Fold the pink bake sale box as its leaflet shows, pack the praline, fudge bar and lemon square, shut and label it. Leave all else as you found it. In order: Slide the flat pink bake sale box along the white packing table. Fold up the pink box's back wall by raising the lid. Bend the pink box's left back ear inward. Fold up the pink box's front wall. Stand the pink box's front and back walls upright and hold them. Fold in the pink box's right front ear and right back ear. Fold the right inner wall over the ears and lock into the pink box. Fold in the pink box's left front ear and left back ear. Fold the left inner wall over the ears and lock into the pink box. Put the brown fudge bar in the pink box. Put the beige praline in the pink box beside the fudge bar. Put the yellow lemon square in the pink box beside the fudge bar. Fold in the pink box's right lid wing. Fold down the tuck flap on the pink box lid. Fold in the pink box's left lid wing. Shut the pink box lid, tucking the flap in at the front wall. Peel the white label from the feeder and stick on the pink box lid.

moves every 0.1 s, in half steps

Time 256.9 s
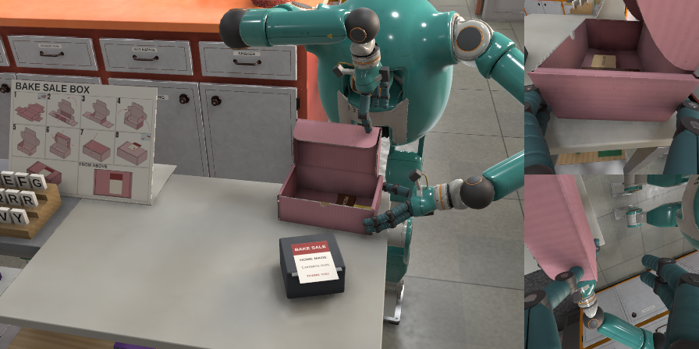C534 R557653533520596517544476586070t500457645i512544647m488544647e479607558 L555705508411534529531500595126t500583640i512420642m488422644e671663523

R518502550t500503500e498494503
R515504538t500501500e499498502 Lt500482507
R511506525t500499501
R507504515t500497501
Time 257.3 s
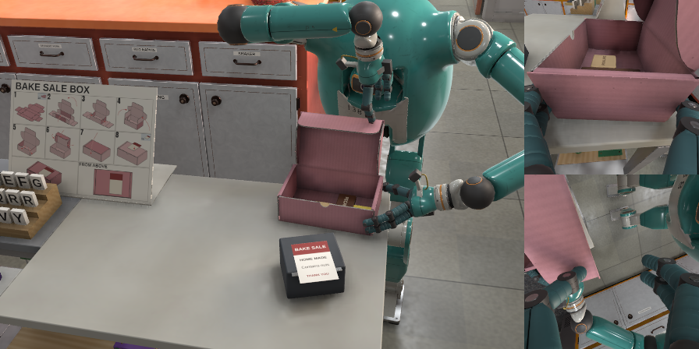C534 R560653541520596517544475586067t500460645i512544647m488544647e478606559 L555705508411534529531500595126t500583641i512420642m488422643e671662523

Rt500496501
Rt500495500
Rt500495500
R501506498t500504500i500496500m500496500
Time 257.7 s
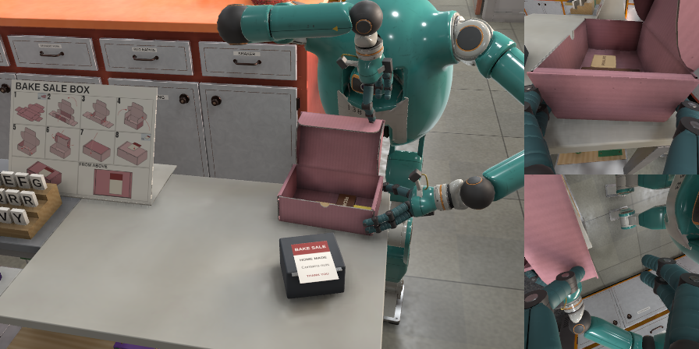C534 R560653542521596517544475586070t500457645i512544647m488544647e478605559 L555705508411534529531500595126t500582641i512420642m488422643e671662523

R499506492t500512500i500488500m500488500
R496506482i500488500
R492504470t500512500i500488500m500488500
R488502459t500511501i500488500m500488500
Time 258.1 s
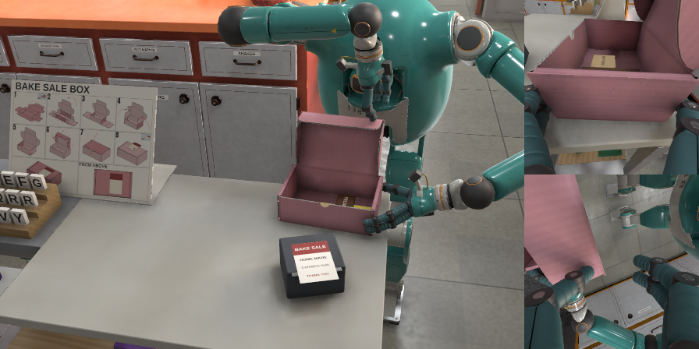C534 R559653538521596517544475586044t500471645i512533647m488533647e478606558 L555705508411534529531500595126t500582641i512419642m488422643e671662523

R484496454t500510501i500488500m500487500
R482490453503502500500t500504501i500489500m500489500
R477482449503514502500t500502500i500495500m500494500e507490500
R470474446505528504500t500501500i500499500m500498500e505482504
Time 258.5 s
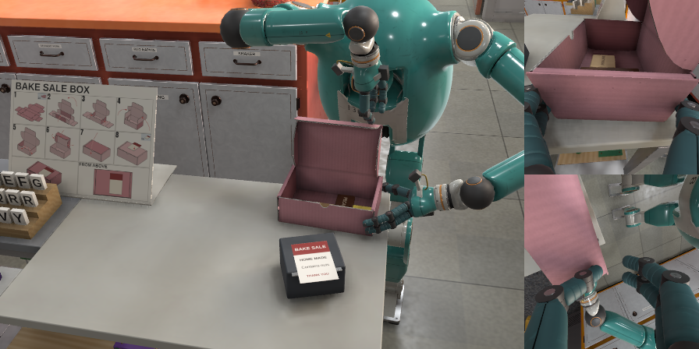C534 R555651528521596518548474584023t500480646i512521647m488520647e480607557 L555705508411534529531500595126t500582641i512419642m488421643e671662523

R460468439508544506500t500501500i500498500m500498500e504480505 Lm500515506
R451470435514556508500e508480503
R450470432514562508500
R453478435513562509500
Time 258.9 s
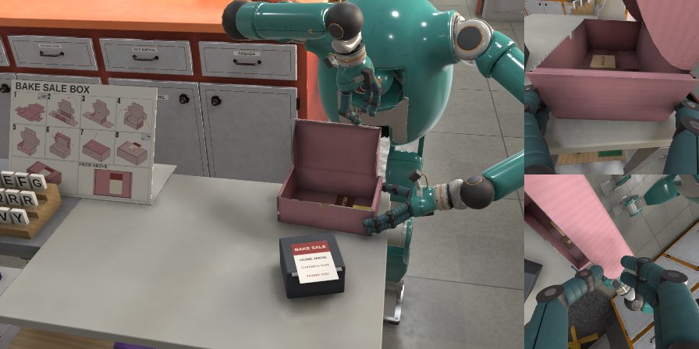C534 R546644514523595518577470557020t500481646i512519647m488518647e481602558 L555705508411534529531500595126t500581641i512419642m488421643e671662523

R459490441515564511500i500499500
R466498448516564512500 Lt500485506m500517506
R472508453516562512500
R477512456515562513500e530496489
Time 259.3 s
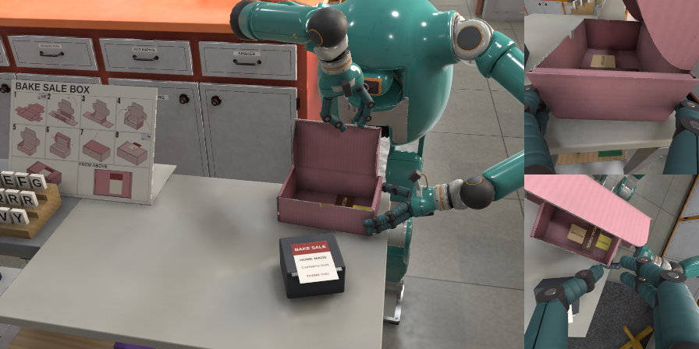C534 R539643504524595519595472517020t500481646i512518647m488518647e486602556 L555705508411534529531500595126t500581641i512419642m488421643e671662523

R479514460513560512500
R482512463512556511500
R487510471510542507500
R490508480508528506500
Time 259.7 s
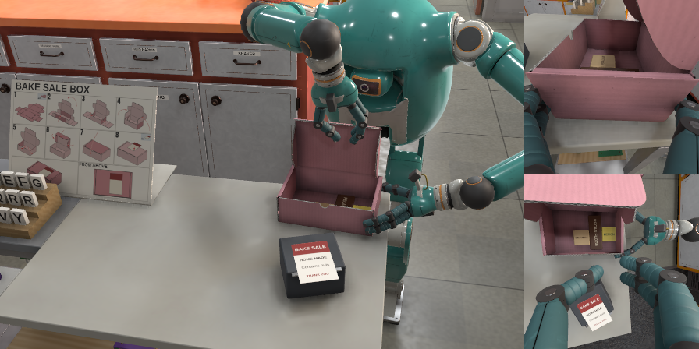C534 R534646495524595518594481471020t500481646i512518647m488518647e492603553 L555705508411534529531500595126t500581641i512419642m488421643e671662523

R496504492502514504500
hold
R500500500500500500500
hold
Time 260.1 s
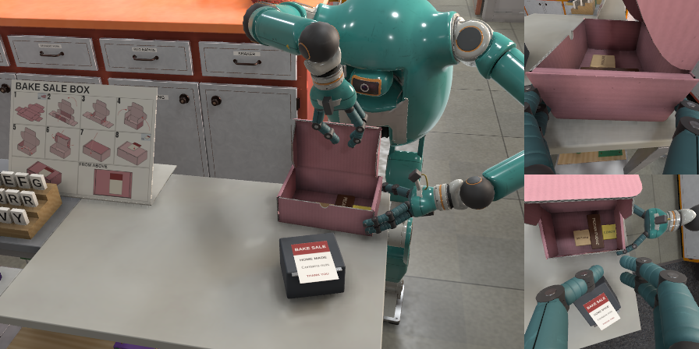C534 R533647494524595518592483465020t500481646i512518647m488518647e493603553 L555705508411534529531500595126t500581641i512419642m488421643e671662523

hold
R498510506504508498500
R495522511510518493500
R487538518519530487500
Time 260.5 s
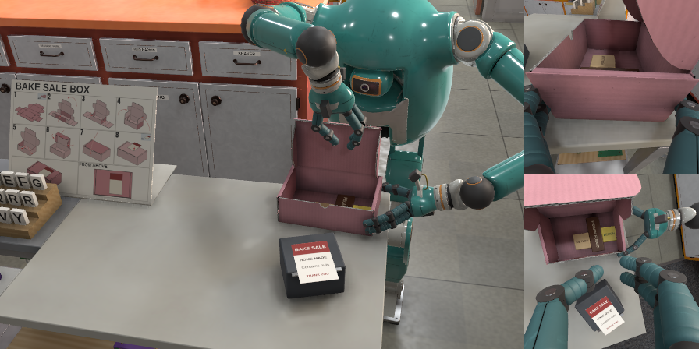C534 R533649495527594520589483458020t500481646i512518647m488518647e491605553 L555705508411534529531500595126t500581641i512419642m488421643e671663523

R484552526526542481500e438532517
R482562532530550479500e426540523
R482564536532552479500
R483568537534554477500
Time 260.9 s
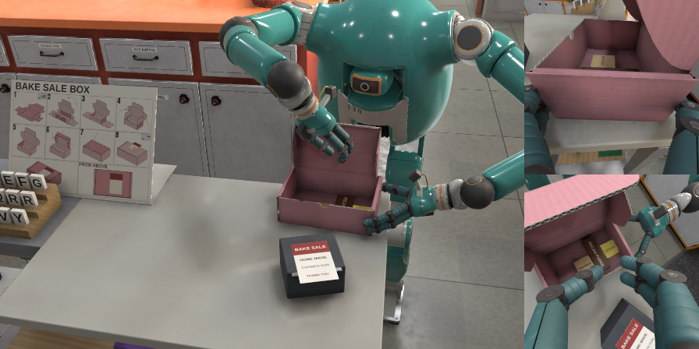C534 R530661501548584525567484427020t500481646i512518647m488518647e476614557 L555705508411534529531500595126t500581641i512419642m488421643e671662523

R482568536534556477500
R483564534531554478500
R488566533530550479500
R502566531524540483500 Lt500486505i500507503m500518506
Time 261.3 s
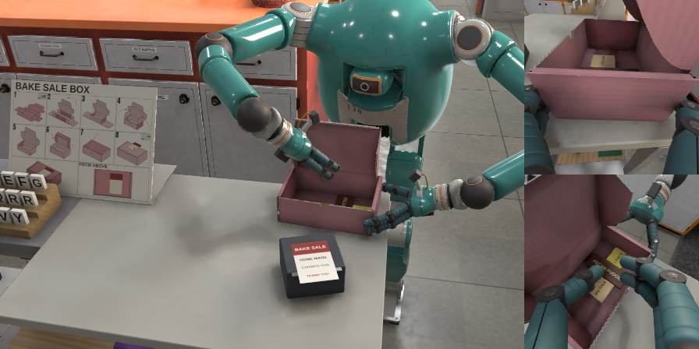C534 R527675509570569520531496405020t500481646i512518647m488518647e460626568 L555705508411534529531500595126t500581641i512419642m488421643e671662523

R520564527518528488500
R540562519509516494500
R552560513504506498500
R555556510
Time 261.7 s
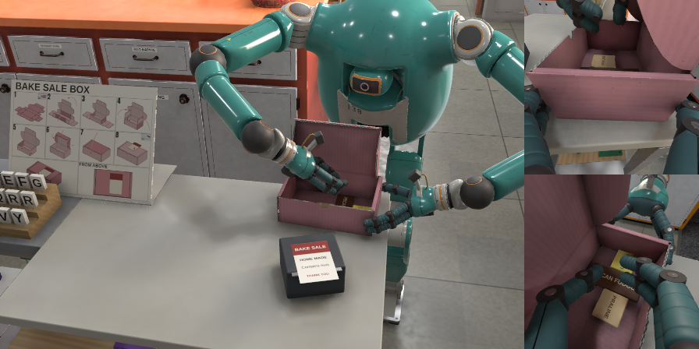C534 R533687513576563515517503401020t500481646i512518647m488518647e458635570 L555705508411534529531500595126t500581641i512419642m488421643e671662523

R550550509
R543542509
R537536507
R526526504
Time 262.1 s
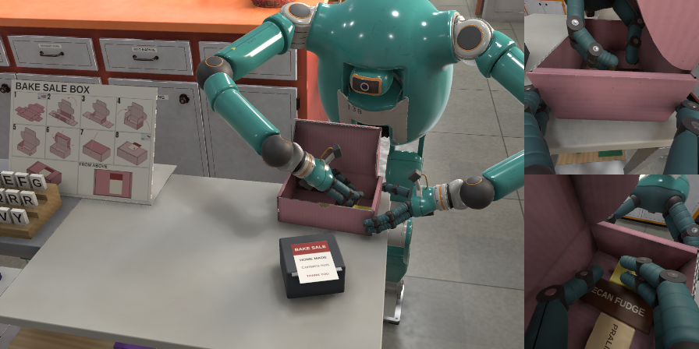C534 R545698515576563515517504402020t500481646i512518647m488518647e461640568 L555705508411534529531500595126t500581641i512419642m488421643e671662523

R515516503
R506506502
R502502501
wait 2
R501502498
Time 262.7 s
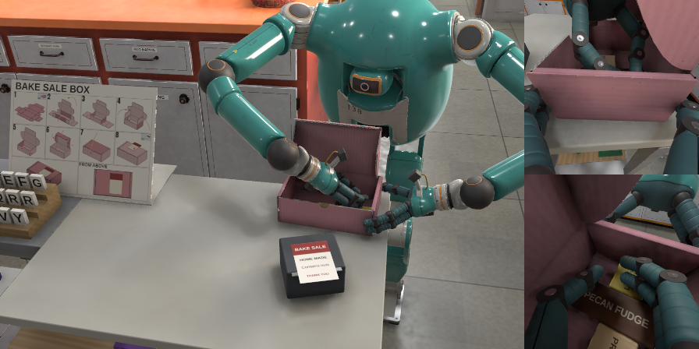C534 R547700515576563515517503402020t500481646i512518647m488518647e462642567 L555705508411534529531500595126t500581641i512419642m488421643e671662523

R502506497
R502508497
R501510498
R500510500
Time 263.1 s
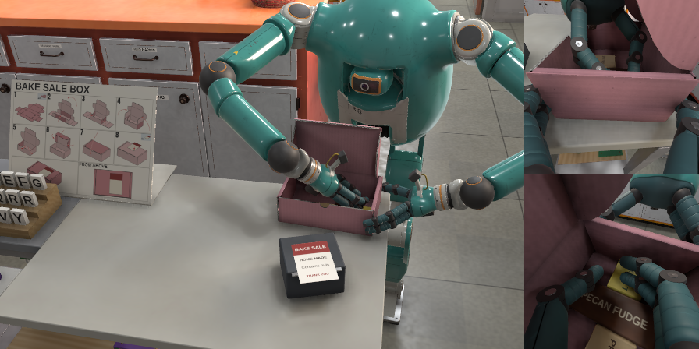C534 R547701515576563515517503402020t500481646i512518647m488518647e463643567 L555705508411534529531500595126t500581641i512419642m488421643e671662523

R500512500
R498512499
R499500502m500501500
R499498502
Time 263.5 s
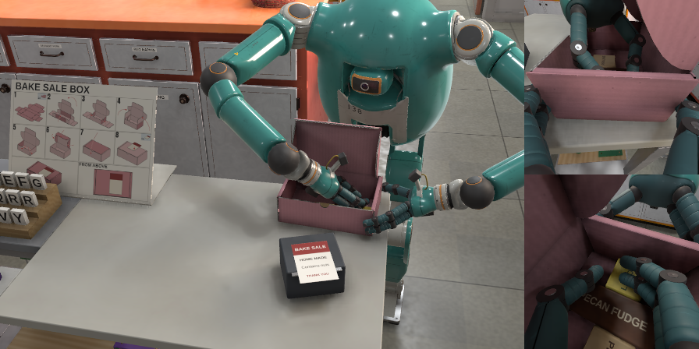C534 R547702515577562515517503402019t500481646i512518647m488516646e463644567 L555705508411534529531500595126t500581641i512419642m488421643e671662523

Rm500502500
Rm500501500
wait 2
R498502499
R497502500
R493504503
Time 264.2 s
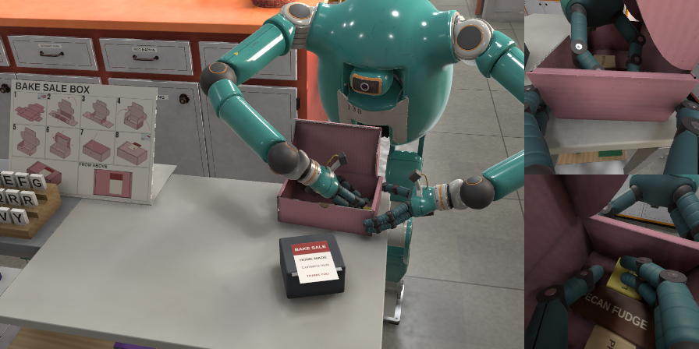C534 R547702515576563515517503402020t500481646i512518647m488518646e463643567 L555705508411534529531500595126t500581641i512419642m488421643e671662523

R489504505
R483504507
R477504508
R474504509
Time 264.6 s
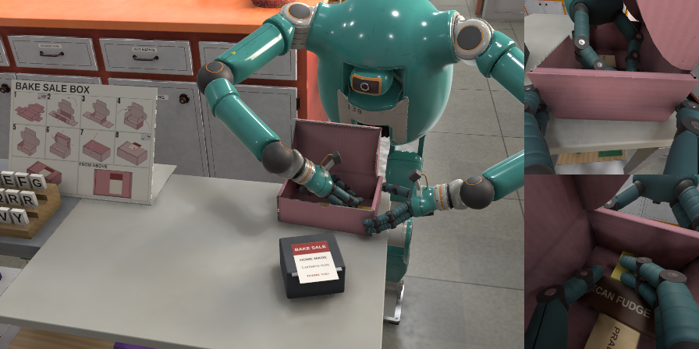C534 R543702516577563515517503402020t500481646i512518647m488518646e461643569 L555705508411534529531500595126t500581641i512419642m488421643e671662523

R477504508
R483504507m500499501
R486504505
hold
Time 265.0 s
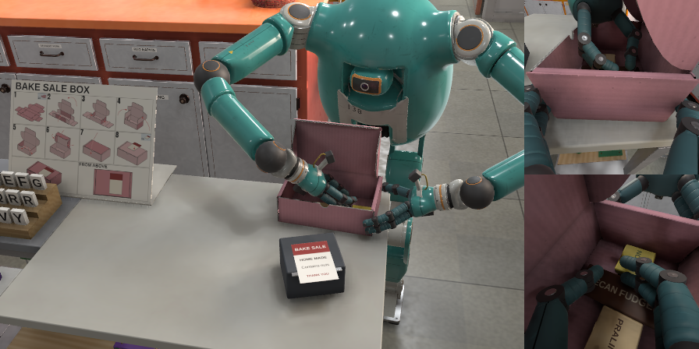C534 R540702517577562515517503402020t500481646i512518647m488519647e459643571 L555705508411534529531500595126t500581641i512419642m488421643e671662523

hold
hold
R493504503
R490500503m500499499
R479490502
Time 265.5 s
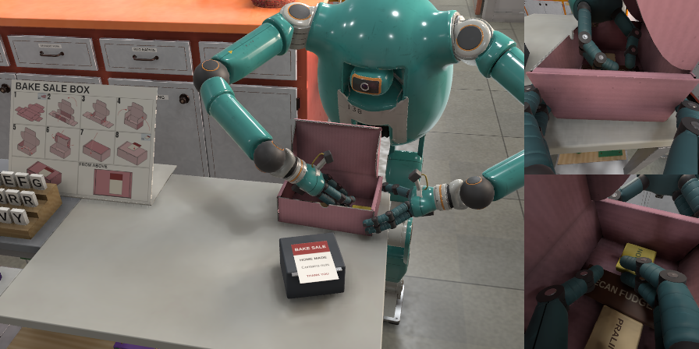C534 R539702517576563515517503402020t500481646i512518647m488518647e458643571 L555705508411534529531500595126t500581641i512419642m488421643e671662523

R471474499m500499499
R459450495e483466513
R450436491m500501500e482458514
R439426488e482458514
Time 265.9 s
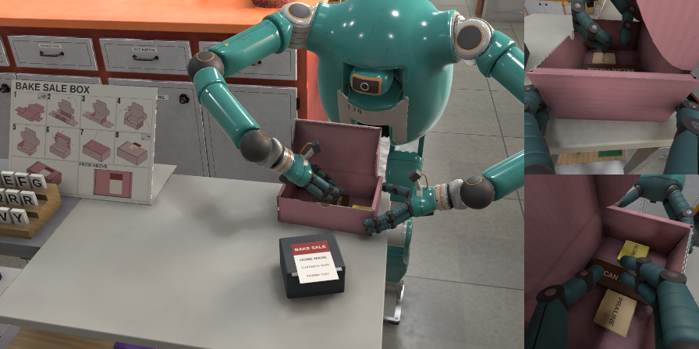C534 R530693516576563515517503401019t500481646i512518647m488517646e455637574 L555705508411534529531500595126t500581641i512419642m488421643e671662523

R441422487496496502500e489460509
R454418479490484507500e505456494
R471422472483472513500e523452475 L500498500497500500500
R491424464474460519500 L498492499493502500500
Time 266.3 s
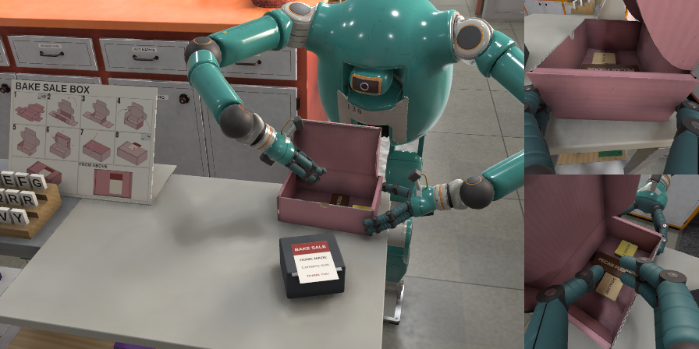C534 R520676512571568518527497404020t500481646i512518647m488518646e455628573 L555705508411534529531501595126t500581641i512419642m488421643e671662523

R506424460467452525500 L497484498490504500500
R515424459463448528500 L496480499486504499500
R514426461463448528500 L494478501483504500500
R512430462466450527500e566438463 L494478501480504500500
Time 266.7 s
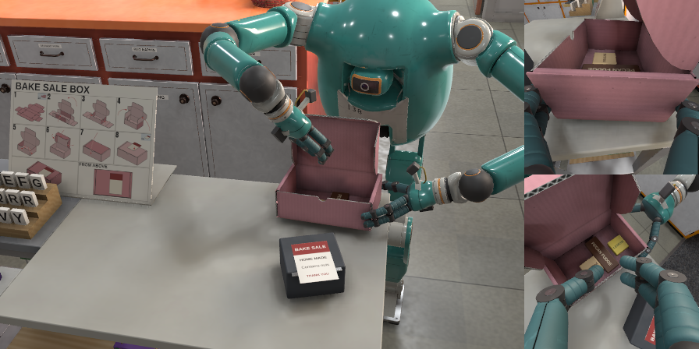C534 R521660503549585521562483424020t500481646i512518647m488518646e468616563 L554701508411537528534510594126t500581641i512419642m488421643e671659522

R513436465470454525500e563444471 L494478501480506500500
R510450473476464520500e547458482 L494480501483506500500
R504470484485478511500e524476490 L496482502486504499500
R501482491491488506500e511486498 L496482502487502501500
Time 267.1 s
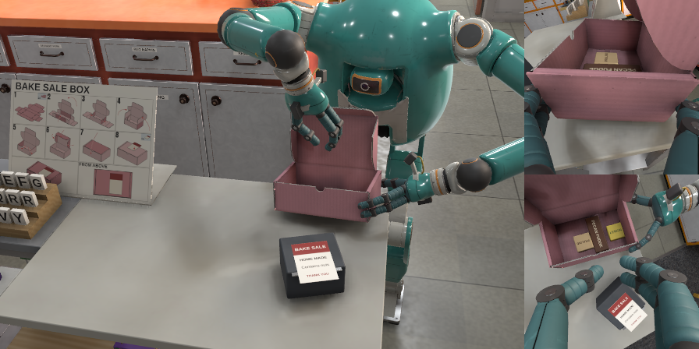C534 R523649497531594515582481446020t500481646i512518647m488518646e478607558 L553697508412541526537522590126t500581641i512420642m488422643e671655520

Re503496500 L495486504489502502500
L496490502489504502500
L497490500490504500500
L499490502492502501500
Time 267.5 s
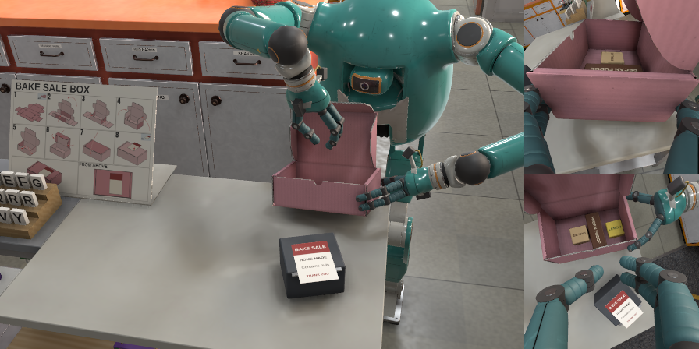C534 R523649497530594515584481449020t500481646i512518647m488518646e479606558 L552694508413542525539529587126t500582641i512420642m488422643e671653520

L498490503493502500500
L498492503493502500500
L499492502493502500500
L499494502494502501500
